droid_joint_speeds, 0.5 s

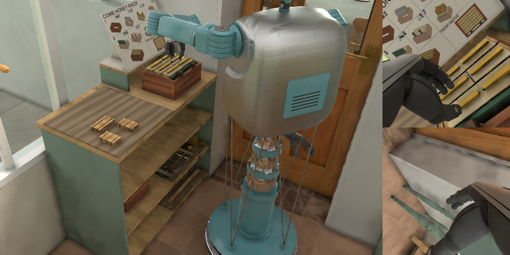R joints 31 13 -122 45 -110 76 -68, 60 -292 611, -85 -6 -52, 23 -93 -27, 96, tips 15 -12 123, 21 106 124, 4 106 125. L joints 93 30 -107 91 -131 78 -73, 574 192 997, 4 -1 -100, -83 -56 -2, 30, tips 15 -24 124, 24 -69 126, 6 -68 125. Torso joints 389. Base. Camera -1049 853 1822, 74 -34 -58, -40 -91 3

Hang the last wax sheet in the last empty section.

[0.00, 0.00, 0.00, 0.00, 0.00, 0.00, 0.00, 0.00, 0.000, 0.000, 0.000, 0.000, 0.000, 0.000, 0.000, 0.000, 0.000, 0.15, -0.03, 0.10, 0.07, 0.15, 0.17, -0.05, 0.69, 0.000, 0.000, 0.000, 0.000, 0.000, 0.000, 0.000, 0.000, 0.000, 0.000, 0.000, 0.000, 0.000]
